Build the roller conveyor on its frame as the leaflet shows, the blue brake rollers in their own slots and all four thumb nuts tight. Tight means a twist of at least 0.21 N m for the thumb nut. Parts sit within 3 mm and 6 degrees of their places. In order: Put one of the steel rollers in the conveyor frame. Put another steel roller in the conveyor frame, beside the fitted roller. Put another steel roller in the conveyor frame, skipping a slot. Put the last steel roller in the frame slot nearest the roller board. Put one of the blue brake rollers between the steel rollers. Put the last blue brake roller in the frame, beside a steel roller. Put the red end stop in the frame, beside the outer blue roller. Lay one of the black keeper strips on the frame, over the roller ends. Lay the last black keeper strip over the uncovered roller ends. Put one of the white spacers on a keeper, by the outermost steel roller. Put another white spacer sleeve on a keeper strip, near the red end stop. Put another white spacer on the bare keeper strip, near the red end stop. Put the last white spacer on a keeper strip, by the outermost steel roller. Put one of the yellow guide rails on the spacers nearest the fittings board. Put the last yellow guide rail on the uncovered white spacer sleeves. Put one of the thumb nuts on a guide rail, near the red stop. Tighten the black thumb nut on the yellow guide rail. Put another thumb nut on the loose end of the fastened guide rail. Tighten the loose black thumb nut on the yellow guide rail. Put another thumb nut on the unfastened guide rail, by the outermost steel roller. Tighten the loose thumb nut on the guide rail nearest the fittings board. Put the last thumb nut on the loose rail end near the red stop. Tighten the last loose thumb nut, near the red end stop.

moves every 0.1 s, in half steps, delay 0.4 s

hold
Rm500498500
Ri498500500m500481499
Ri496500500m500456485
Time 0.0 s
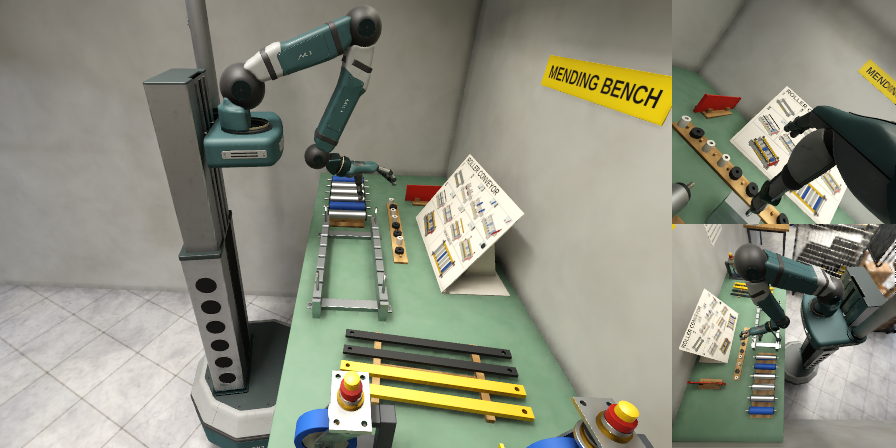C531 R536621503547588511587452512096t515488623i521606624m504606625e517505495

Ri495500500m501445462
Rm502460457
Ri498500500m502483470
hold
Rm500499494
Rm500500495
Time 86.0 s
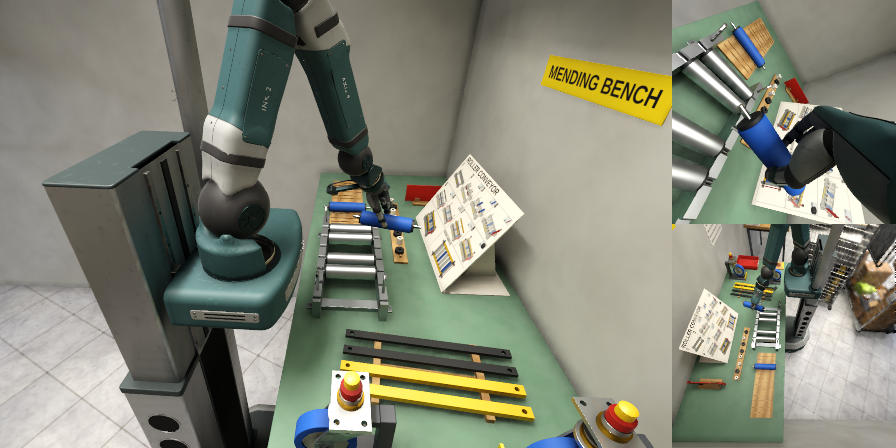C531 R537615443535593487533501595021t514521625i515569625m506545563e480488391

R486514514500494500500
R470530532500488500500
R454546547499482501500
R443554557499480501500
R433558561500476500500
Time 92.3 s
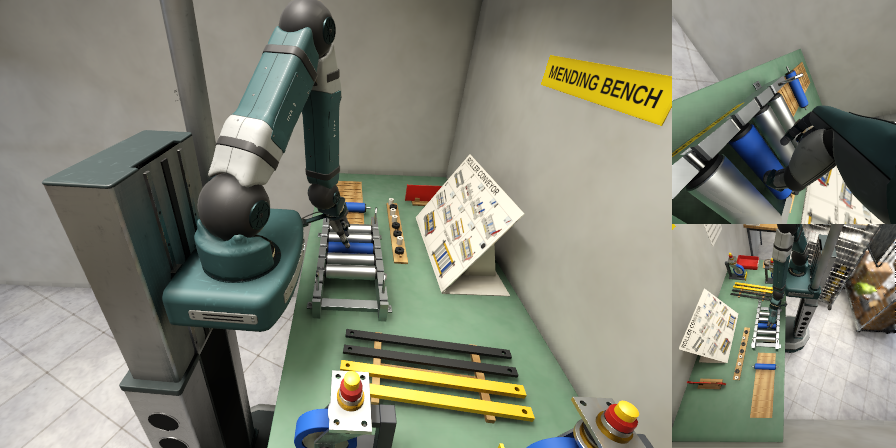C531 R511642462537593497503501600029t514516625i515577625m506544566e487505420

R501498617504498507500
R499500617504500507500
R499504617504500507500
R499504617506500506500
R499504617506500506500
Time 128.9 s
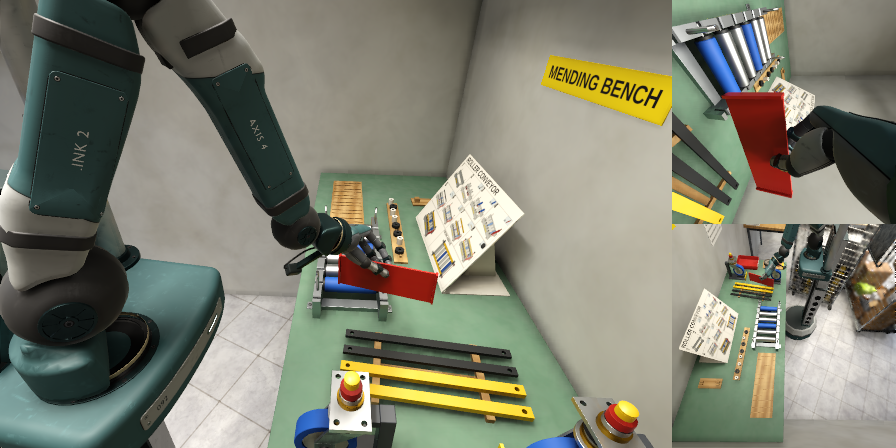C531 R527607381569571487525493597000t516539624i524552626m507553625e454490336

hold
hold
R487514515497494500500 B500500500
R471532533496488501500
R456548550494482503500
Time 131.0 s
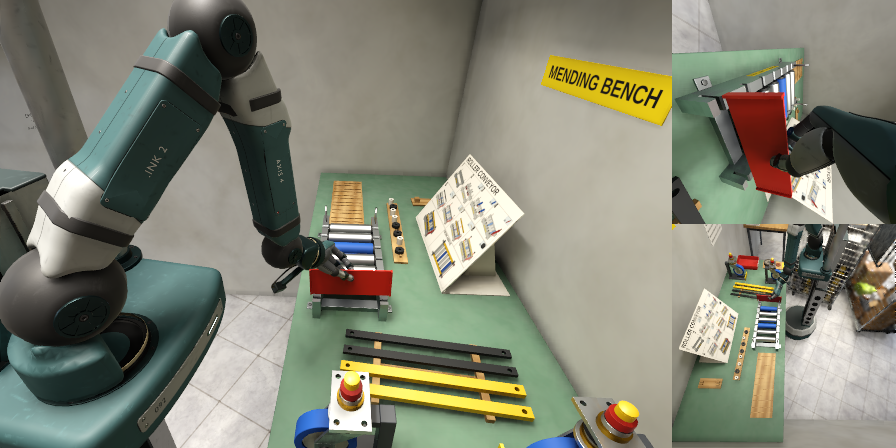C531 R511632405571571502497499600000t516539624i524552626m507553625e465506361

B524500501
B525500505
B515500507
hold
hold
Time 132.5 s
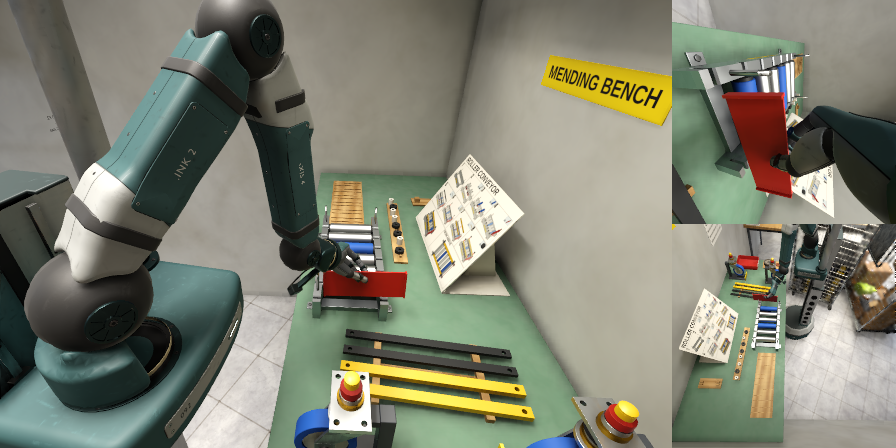C531 R520632404571571502497499600000t516539624i524552626m507553625e474506359

R469494491508502503500
R469504499508500503500
R474510508506498503500
R483510511504498502500
hold
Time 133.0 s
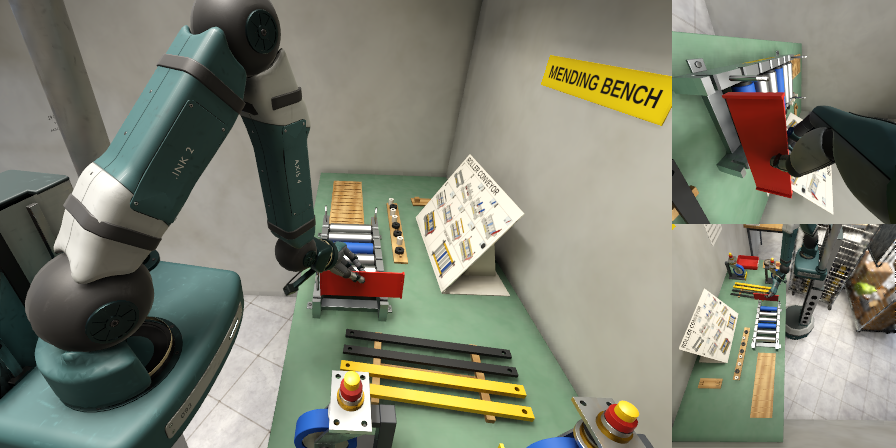C531 R517631402570571504498497600000t516539624i524552626m507553625e473505358

hold
hold
hold
hold
hold
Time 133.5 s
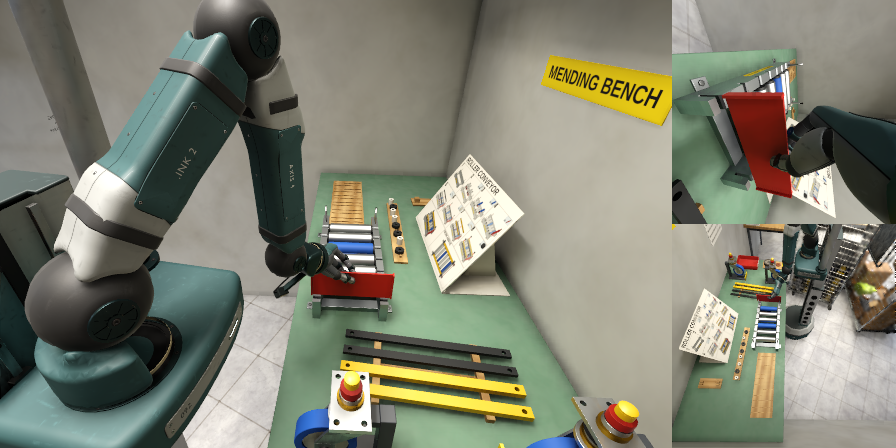C531 R512632404569572507498492600000t516539624i524552626m507553625e472506361

hold
R497512500
R497522503
R499520501500500500500
R501508501
R497504500
R494504500500498500500
R496512498
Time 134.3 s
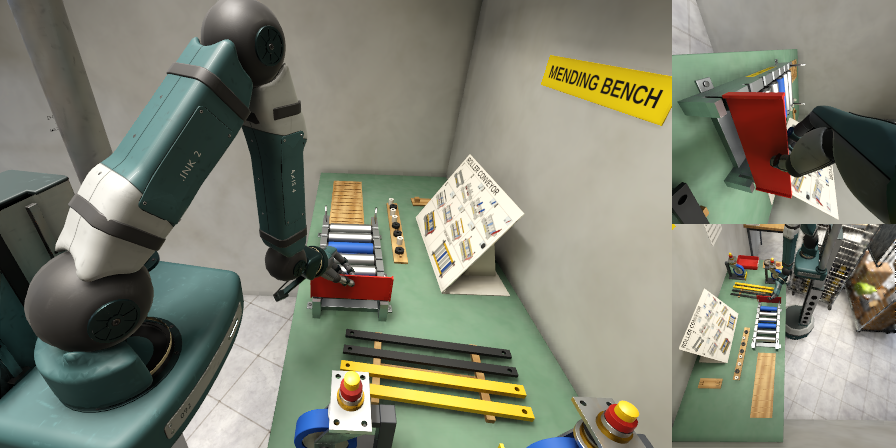C531 R512635404569572508497492600000t516539624i524552626m507553625e473508363

R500520497500500500500
R501526499
R501528499
R500524500
R500518500
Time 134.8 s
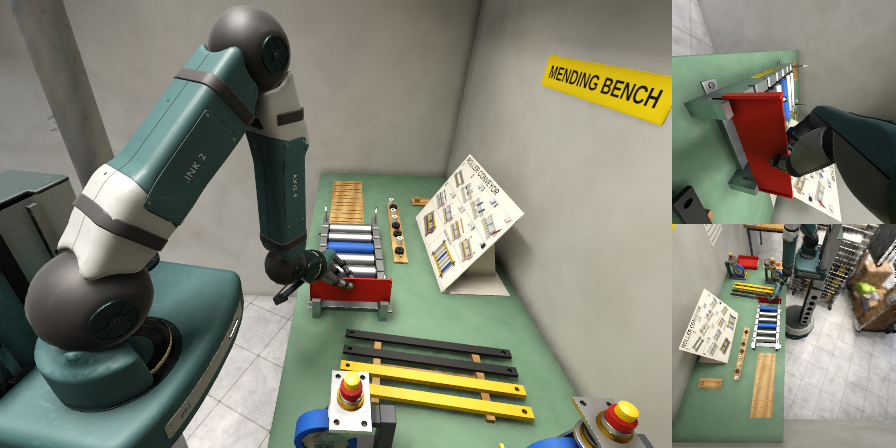C531 R511638404569572508497492600000t516539624i524552626m507553625e475511365

hold
R499502499
hold
hold
Rt502510497i499495498m499495498
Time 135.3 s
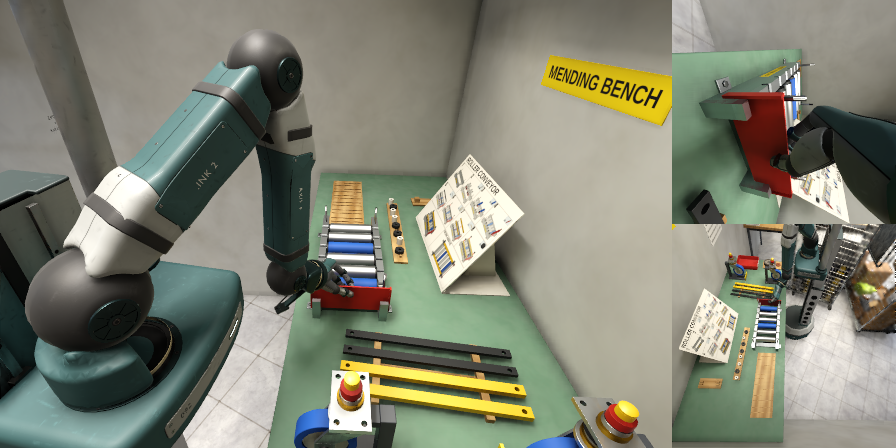C531 R512644404569572508497492600000t515539624i524552626m507553625e478517369

Rt501503499i500498499m500498499
Rt500499500i500501500m500501500
Rt500497500i500503500m500503500
Rt500496500i499505500m500505500
Rt500492500i499514501m500508500
Rt500496500i499508500m500506500
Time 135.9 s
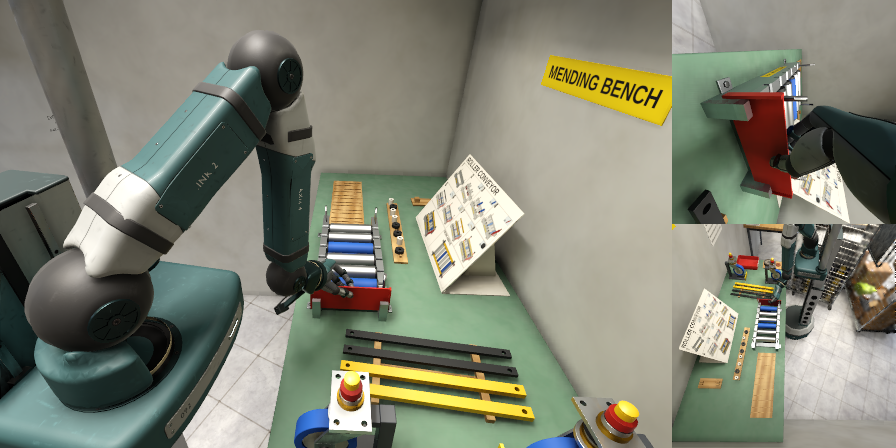C531 R512644404569572508497492600001t516538625i525553626m507553626e478517369

Rt500499500i500503499m500503500
Ri500498499
hold
hold
hold
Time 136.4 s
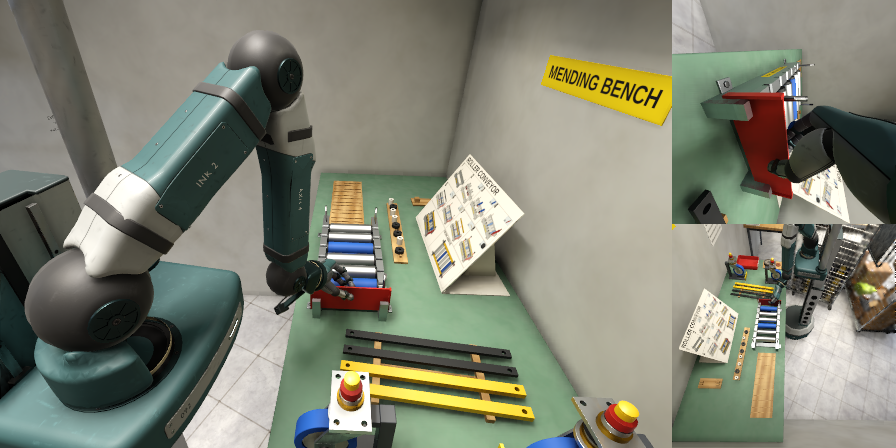C531 R512644404569572508497492600017t515531625i523564627m507561625e478517369

R506490500500502500500
R511478500
R516466499500504500500
R520460498
R518464499500504500500
R516472499
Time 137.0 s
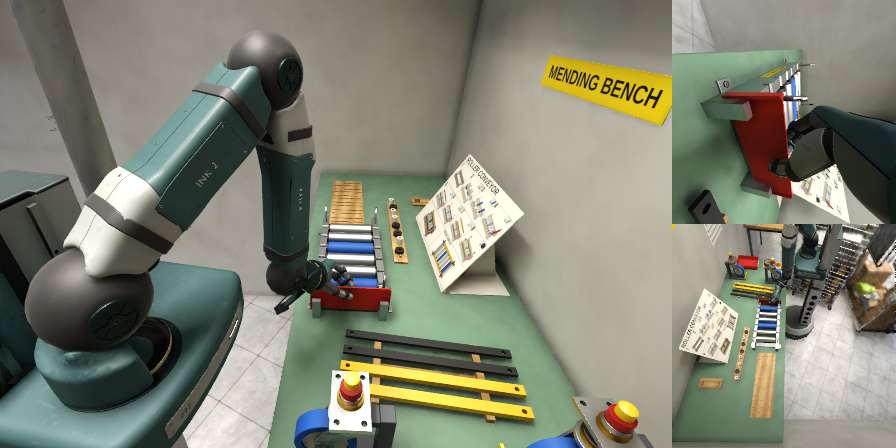C531 R512644404569572508497492600015t515532625i523562626m507562625e478516369

R510484499
hold
R500498500
hold
hold
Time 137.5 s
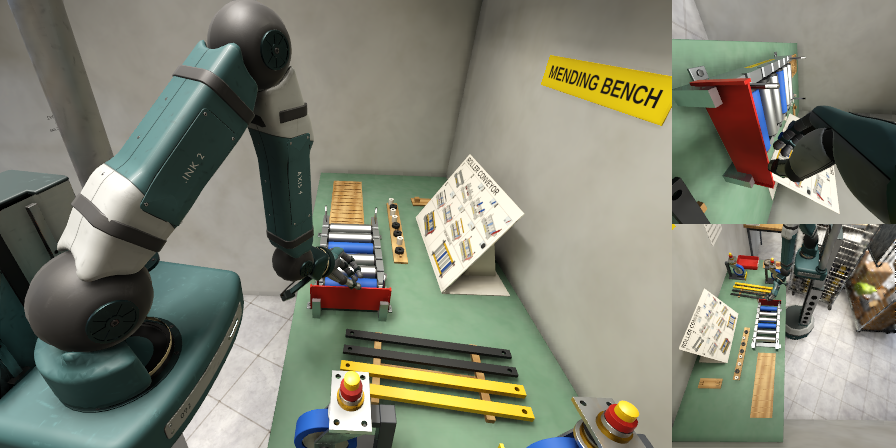C531 R516635404569572506500492600015t515532625i523562626m507562625e475509362

Ri501501500
Rt499493501i500510502m499494495
Rt499478502i498525502m498483479
Rt500467500i494535499m499482463
Rt501466497i494531496m499491462
Rt501476496i496519496m501498475
Ri496509498m501501486
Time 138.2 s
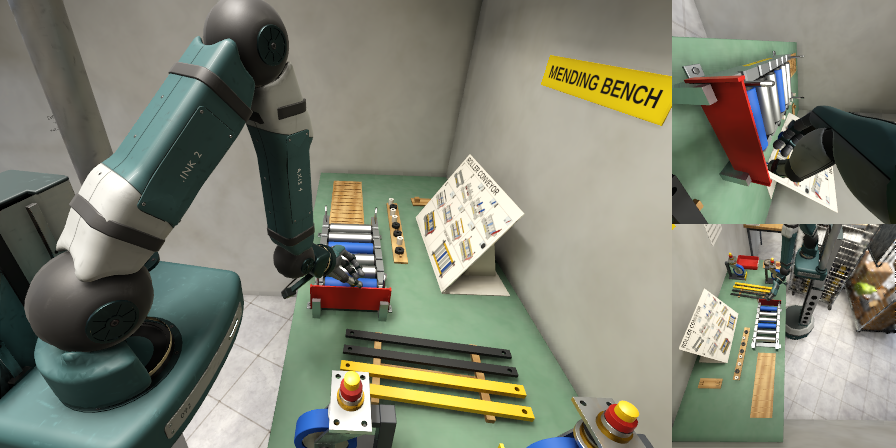C531 R517634404569572506500492600015t515532625i524563626m507561625e475508362

hold
hold
hold
hold
hold
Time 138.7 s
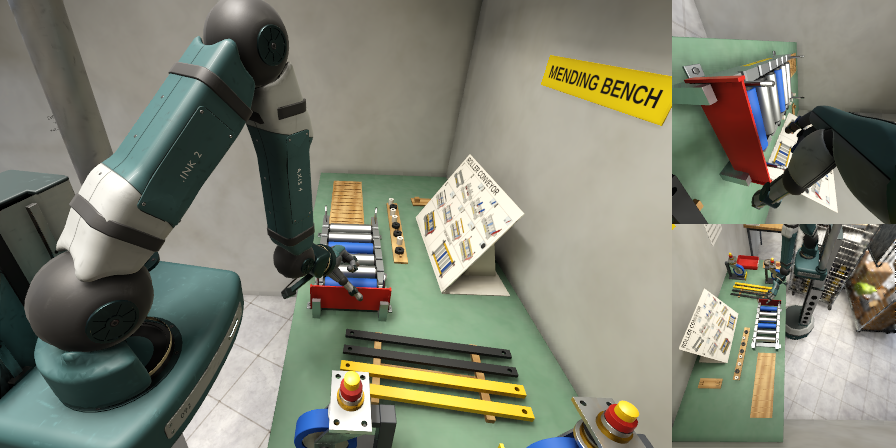C531 R517634404569572506500492600069t516490623i517605624m506543577e475508362

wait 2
R512488483503508503500t500519502i500487501
R525476465505516509500
R535462450508524512500t500516501i500487500
R541456442510530513500t500512500i500489500
R544452433511532514500t500512500i500488500
R543450429511534514500t500512500i500488500
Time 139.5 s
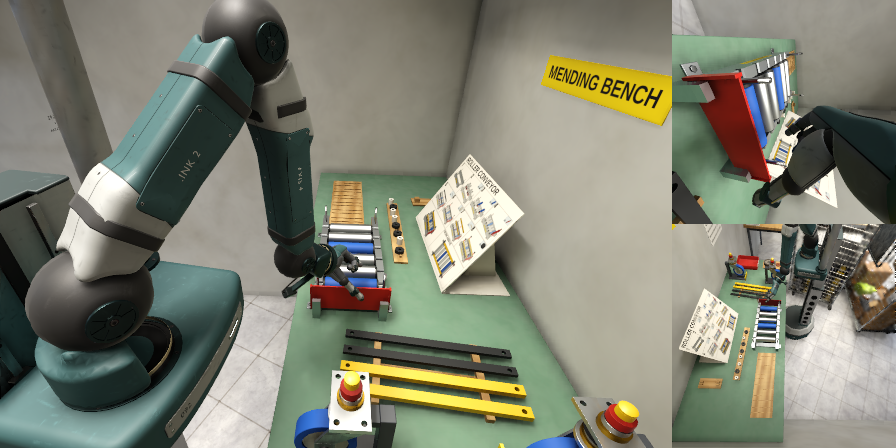C531 R518632402568573504504491600057t516498624i515596626m506543574e475507361

R541448427512534513500t500510500i500488500
R540446426512534513500t500508500i500489500
R537446426512534513500t500501499i500496499
R536448424514534512500t500502500i500496500
R532450423512534510500t500502500i500497500
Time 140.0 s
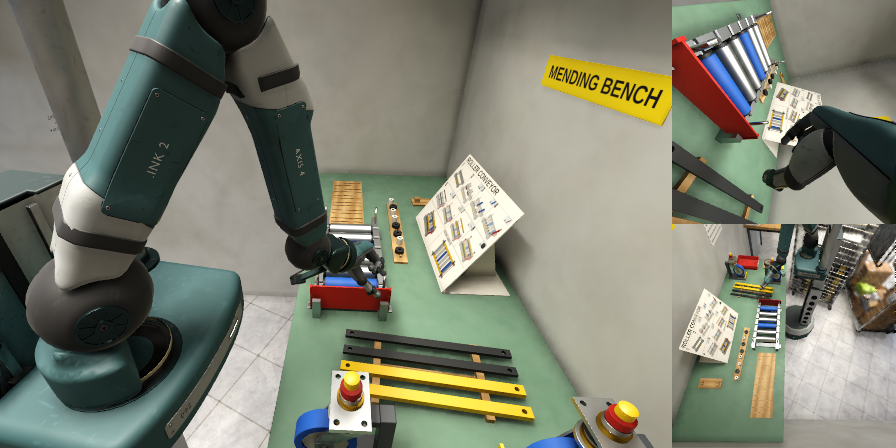C531 R528621386558581494532484593027t516518625i515577625m506543574e471497346

R529452423512534510500t500507499i500492499m501500498
R527452421514534509500t500502500i500498500m501500500
R526454423514534509500i499501500m500500501
R523456423514534509500
R520458423514534509500
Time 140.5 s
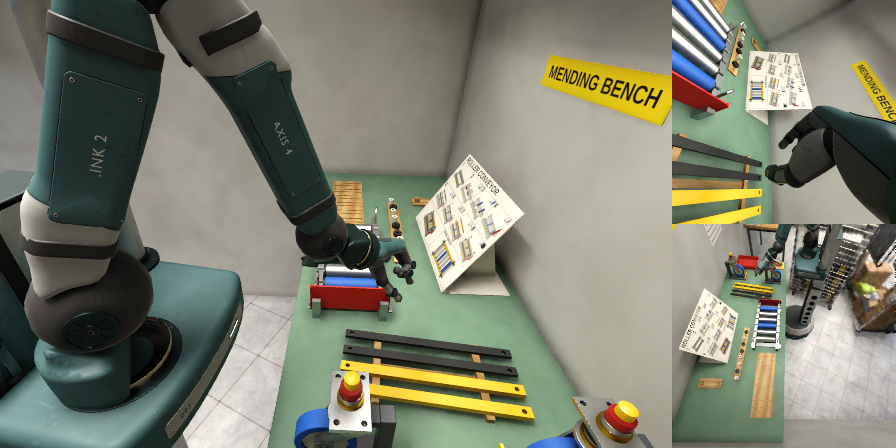C531 R536608367546588489560479577017t516524624i516568625m506543574e462489330

R518462420515534507500
R515464420515534507500
R512466420515534507500
R512466420515534507500
R509468420514534506500
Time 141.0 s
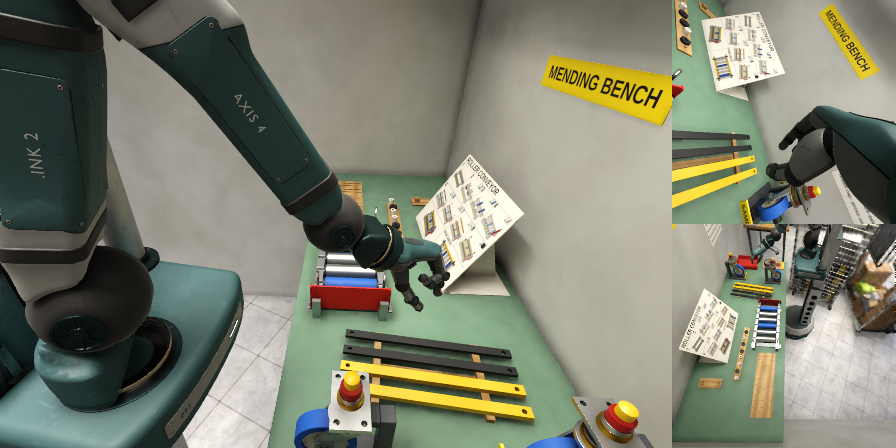C531 R541597349535593489582476552015t515526624i515568625m506543574e450485321

R508468418514534506500
R503472419515534505500
R502474421515534505500
R501474419514534503500
R498476419514534503500
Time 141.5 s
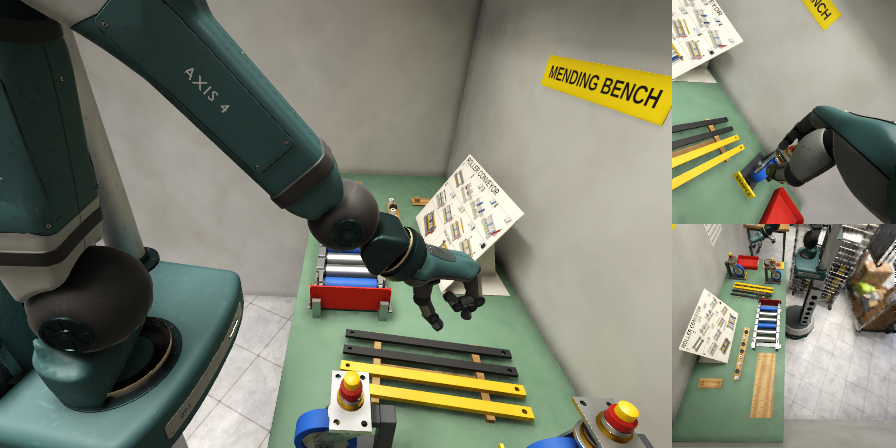C531 R544589331526596493594476524015t515526624i515568625m506543575e440484317

R495478419516536502500
R493480421516536502500
R491482421516534502500
R489484422516534502500
R486486422514534500500
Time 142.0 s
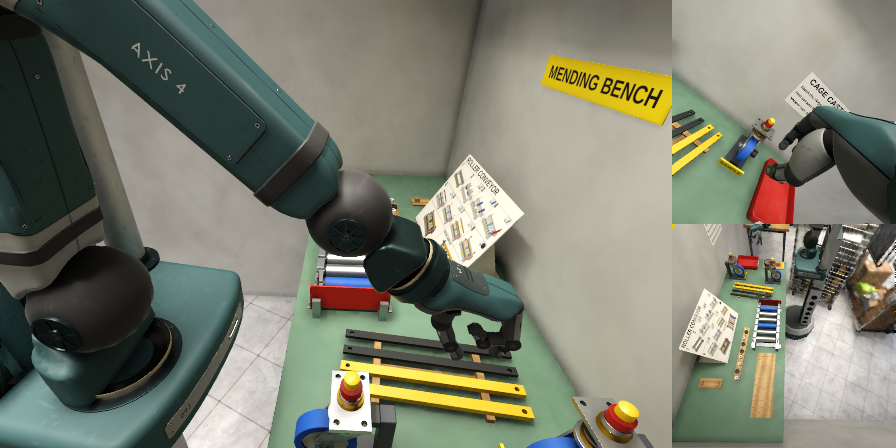C531 R544581310521598500597479488015t515526624i515568625m506543575e434484317

R484488422514534500500
R479490420514536500500
R476494423514536500500
R475496424514536498500
R472498424514534498500
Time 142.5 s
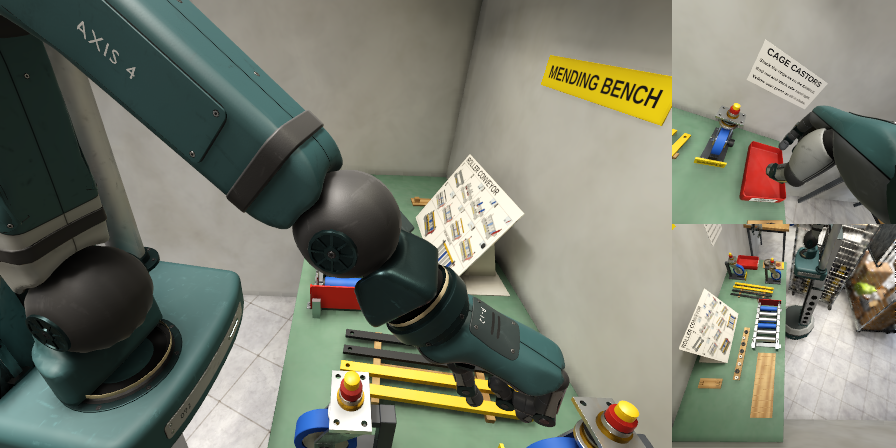C531 R542577292521597508588484456015t515526624i515568625m506543575e432484317

R469498424513534499500
R469500424513534499500
R466500424514536498500
R466500424513536496500
R466498424513536496500
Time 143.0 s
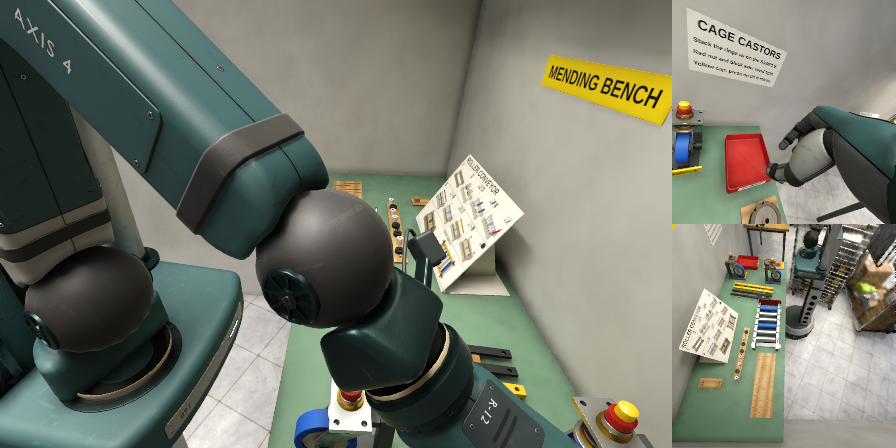C531 R537576275525596514572491431015t515526624i515568625m506543575e432484318

R468496426513534496500
R469496430511532497500
R472496438510528499500
R478498454507520499500
R485498470504514499500
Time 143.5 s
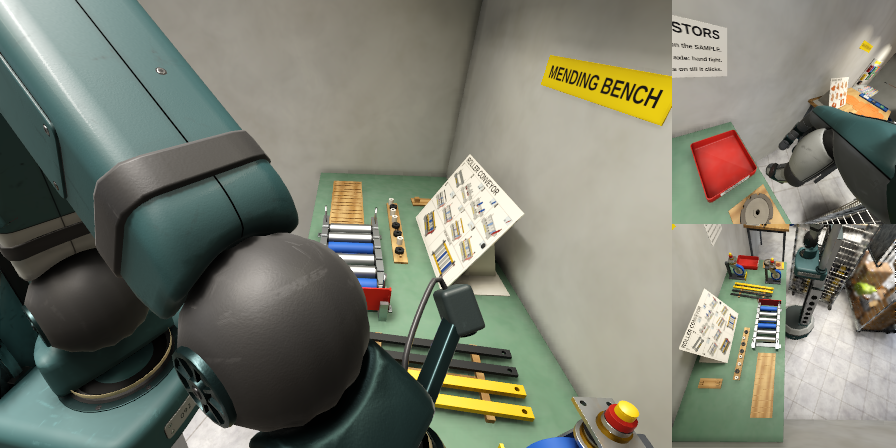C531 R529575255534593517544501410015t515526624i515568625m506543575e434484317

R490500484
hold
R497500497
hold
hold
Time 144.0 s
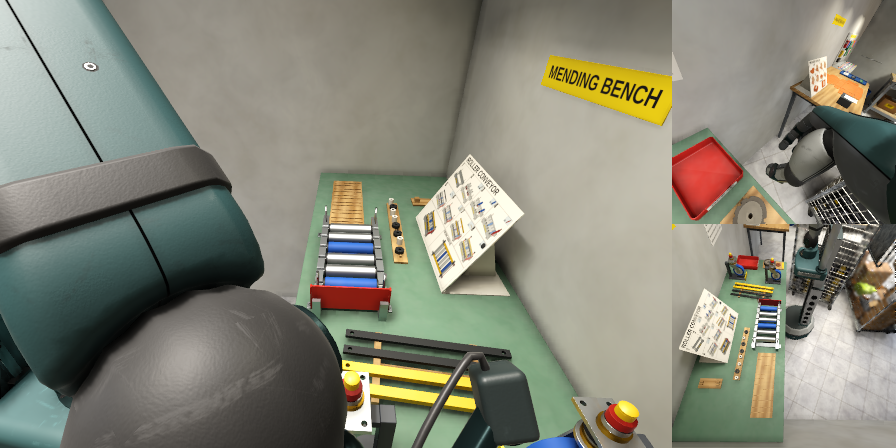C531 R525574244538591517526507404015t515526624i515568625m506543575e437484315

hold
B500500501
B500500506
B500500513
B500500521
R501500501 B500500527
B500500533
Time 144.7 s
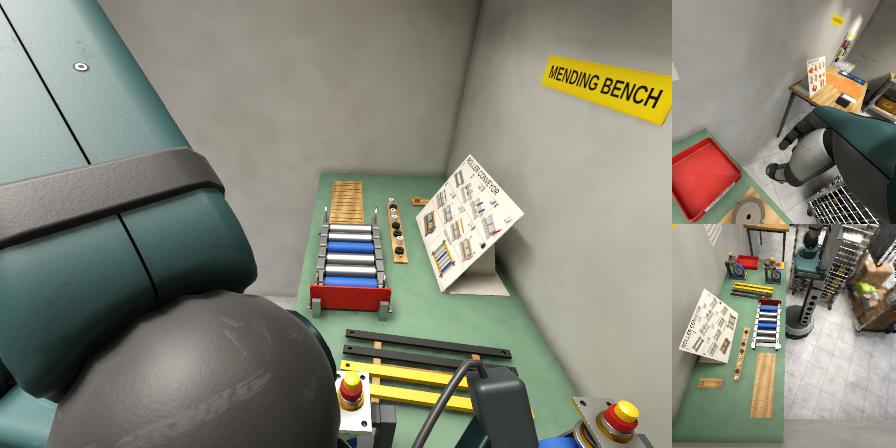C531 R524574243538591517526507404015t515526624i515568625m506543575e437484315

B500500540
B500500546
B500500552
R500500503 B500500557
B500500563
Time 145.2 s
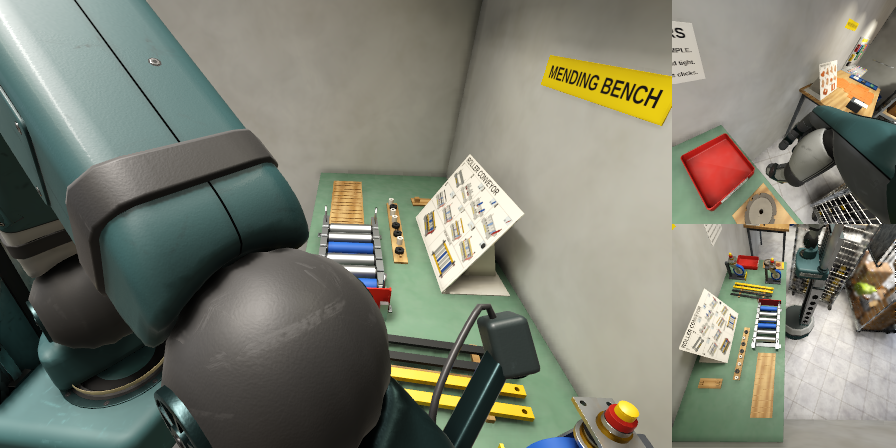C531 R531574252537591520534507406015t515526624i515568625m506543575e438484316

B500500567
B500500572
R500500500500500500500 B500500576
B500500579
B500500581
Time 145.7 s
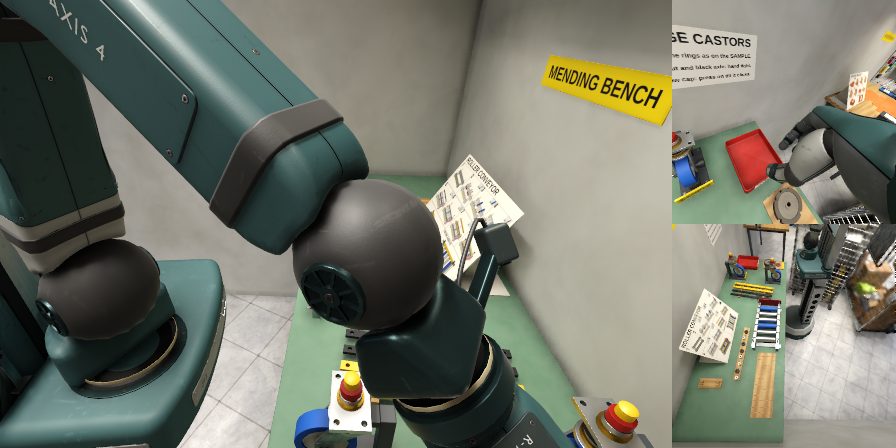C531 R541574273533591527551507414015t515526624i515568625m506543575e438484319

B500500584
R501500501 B500500587
B500500588
B500500589
B500500589
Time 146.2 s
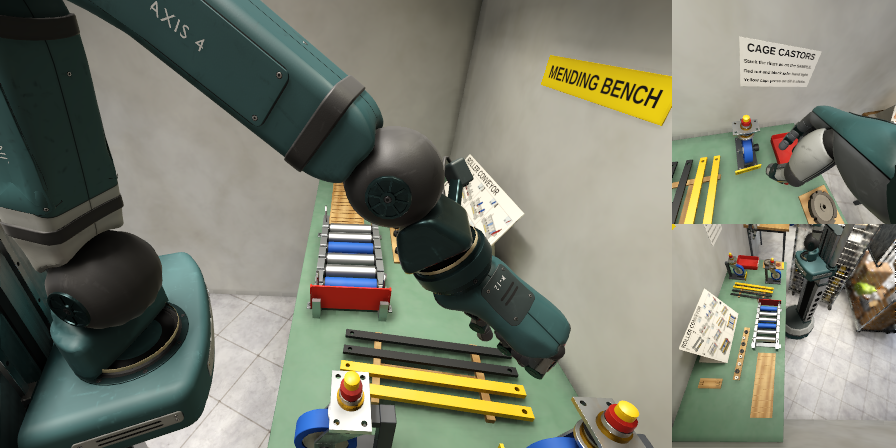C531 R549574311523591535574507433015t515526624i515568625m506543575e437484324

B500500589
B500500588
B500500587
B500500585
B500500583
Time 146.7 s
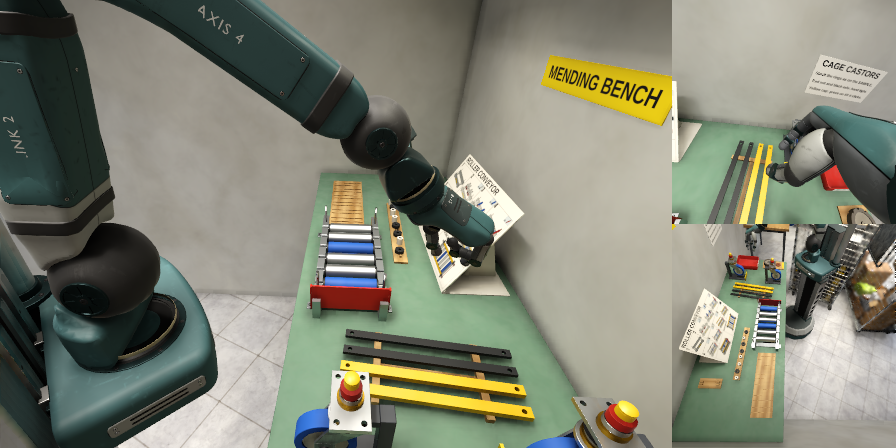C531 R545574352511591541591507460015t515526624i515568625m506543575e435484329

B500500580
B500500576
B500500572
B500500568
B500500563
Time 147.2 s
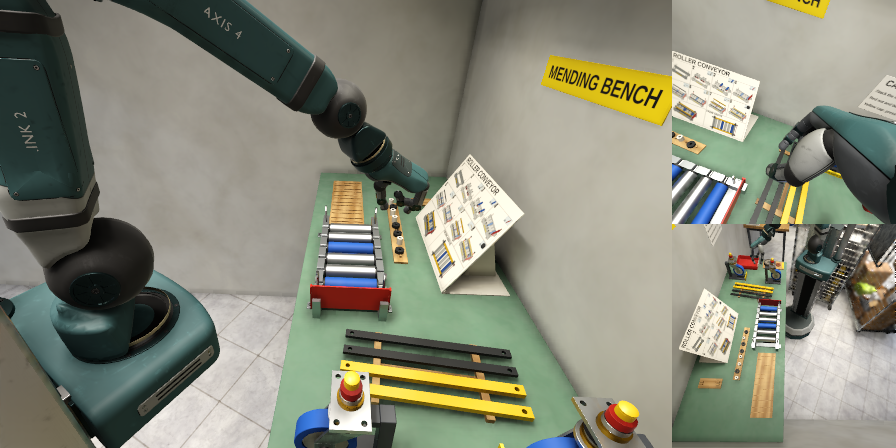C531 R529574388498591542599507490015t515526624i515568625m506543575e431484332

R500500500 B500500558
B500500552
R501500499 B500500546
B500500540
B500500534
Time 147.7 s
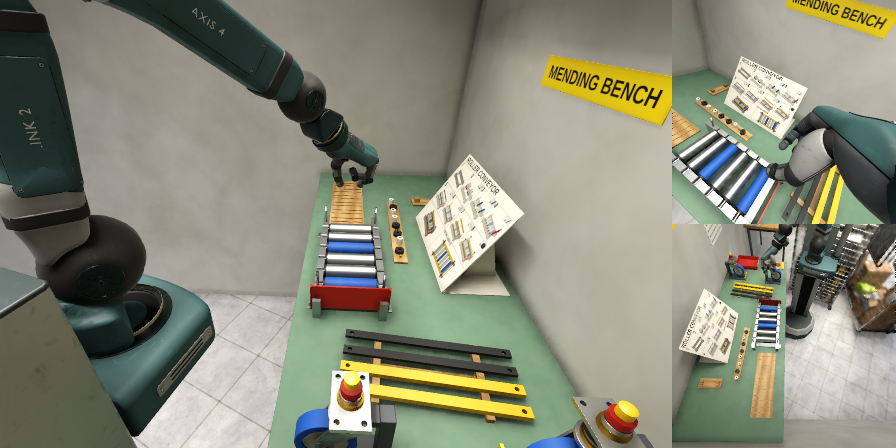C531 R508574413488591540599507514015t515526624i515568625m506543575e427484335

B500500528
B500500521
B500500514
R501500499
B502500502
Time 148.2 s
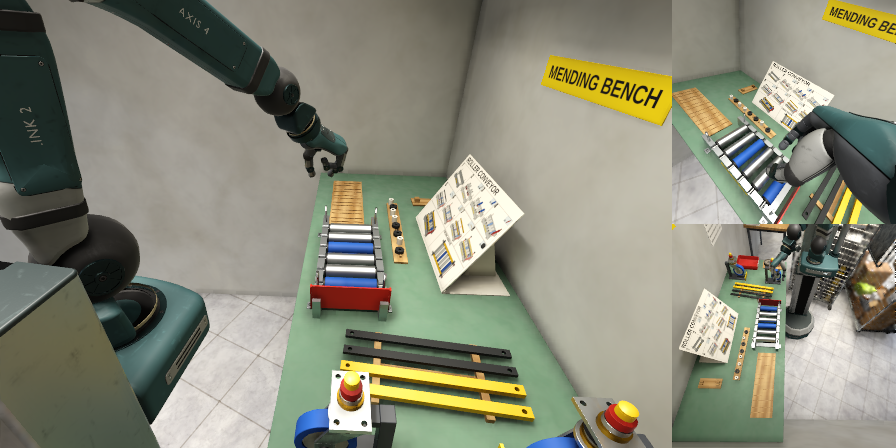C531 R493574424482591538595507529015t515526624i515568625m506543575e425484335

B507500500
B514500500
B521500501
B528500502
B534500503
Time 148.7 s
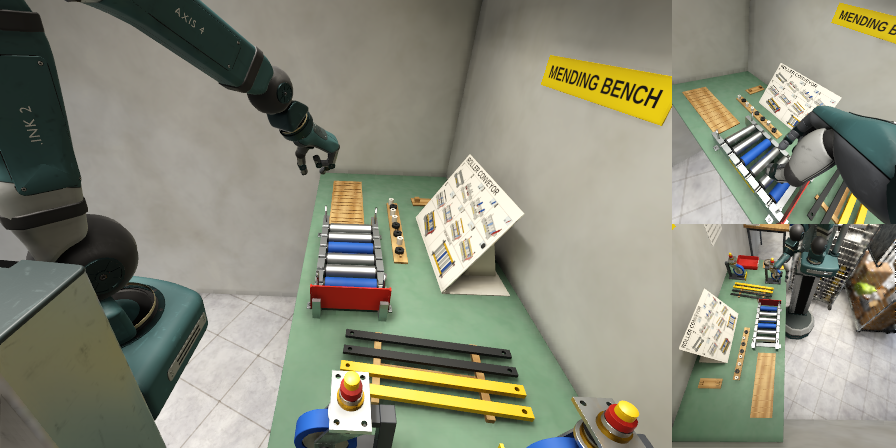C531 R490574427481591537594507532015t515526624i515568625m506543575e424484336

B539500503
B545500504
B551500504
B556500504
B560500505
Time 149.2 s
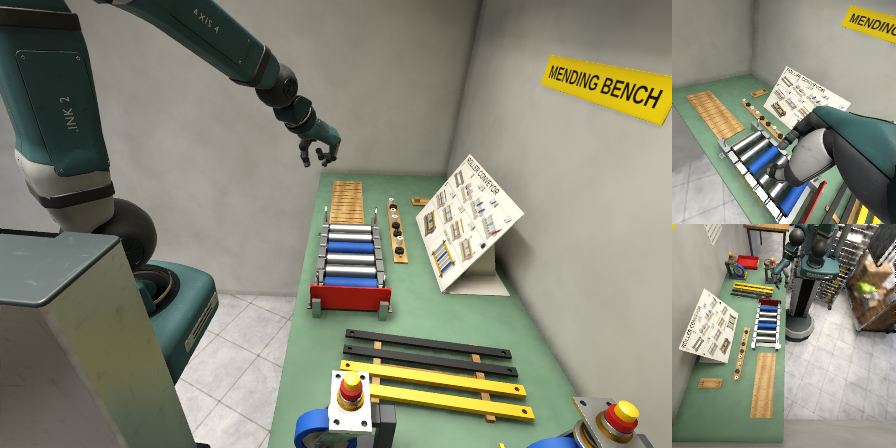C531 R491574439481591537594507533015t515526624i515568625m506543575e425484347

B564500505
B568500506
B571500505
B573500506
B575500506
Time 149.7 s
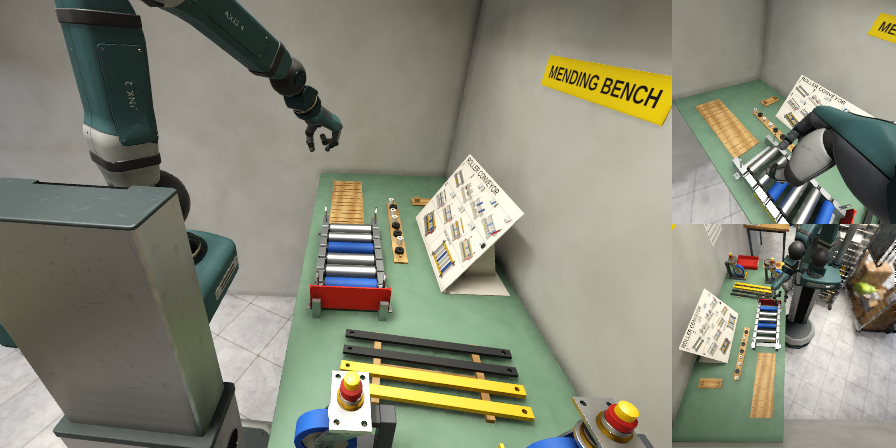C531 R492574470480591537594507534015t515526624i515568625m506543575e427484374

B576501507
B577501506
B577500505
B576500504
B574500506
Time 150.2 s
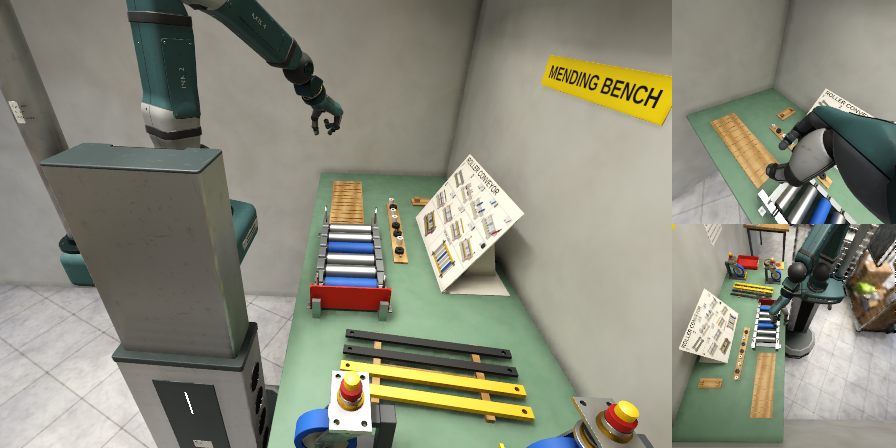C531 R492574508479591536593507536015t515526624i515568625m506543575e430484411

B573500506
B571500505
B568500506
B565501505
B561500505
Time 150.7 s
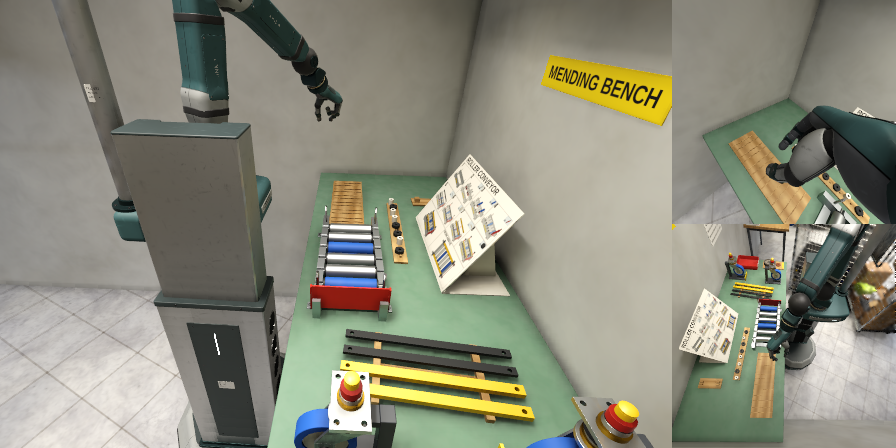C531 R492574549479591536592507538015t515526624i515568625m506543575e431484450

B556500503
B551500503
B546500504
B540500503
B534500503
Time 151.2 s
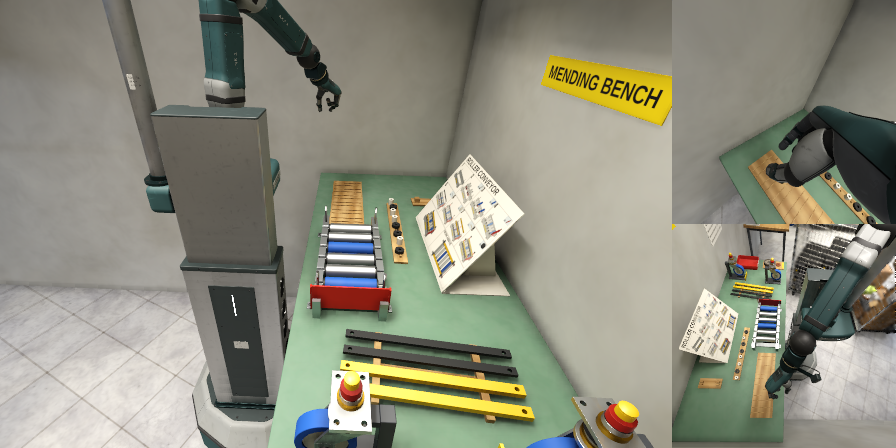C531 R492574581478591536592507539015t515526624i515568625m506543575e433484485

B528500503
R500498497 B521500502
B515500501
B508500500
B503500498
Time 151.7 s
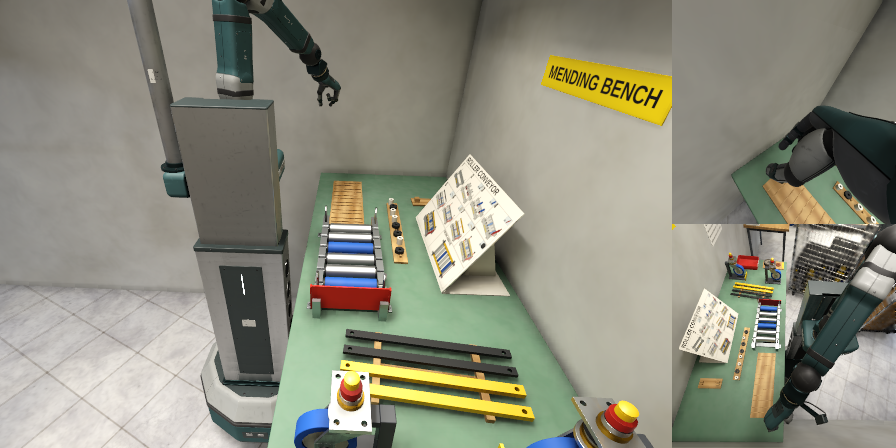C531 R491574606478591535591507540015t515526624i515568625m506543575e433484508

B501500492
B504500484
B507500476
B509500469
R501500501 B511500462
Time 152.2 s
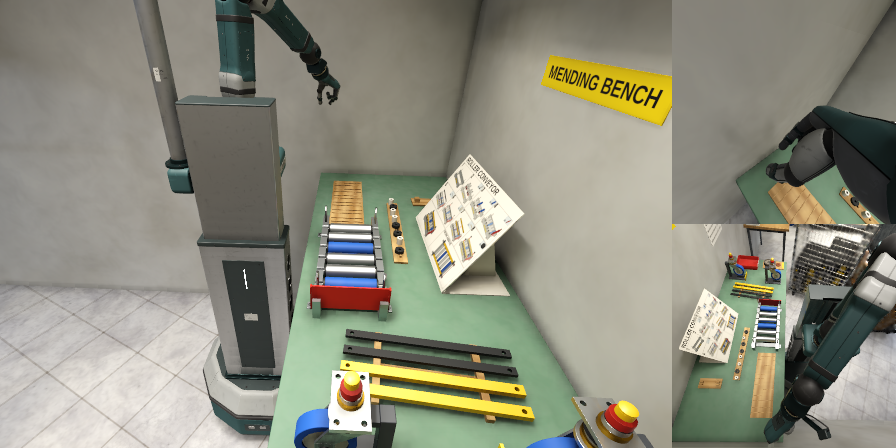C531 R491574612477591535591507541015t515526624i515568625m506543575e433484515

B513500456
B515500449
R501502501 B516499443
B518499437
B520499432
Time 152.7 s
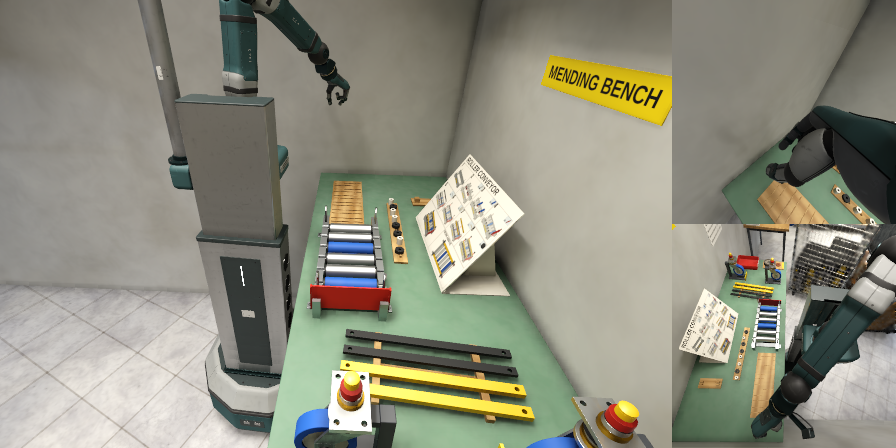C531 R502574609481591538595507531015t515526624i515568625m506543575e435484518

R501500499 B521499428
B522499423
B523498419
B525498416
B525498415
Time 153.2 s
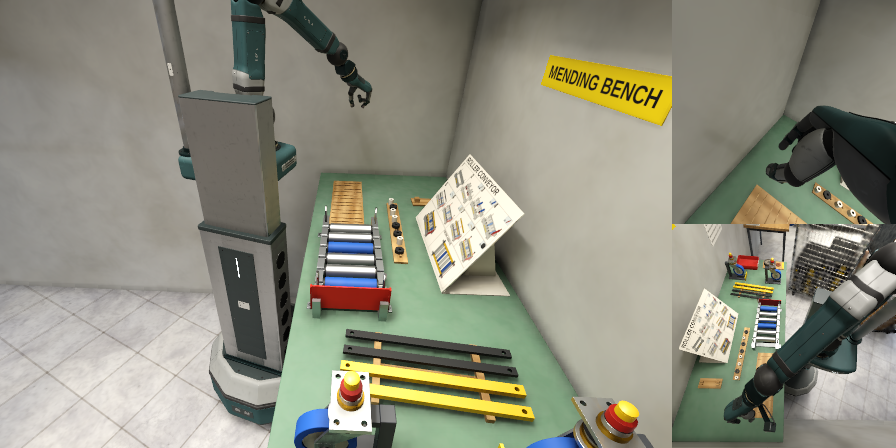C531 R526574600490591541599507509015t515526624i515568625m506543575e440484526

R501500499500500500500 B526498415
B526498412
B526498412
B525498412
B525498414
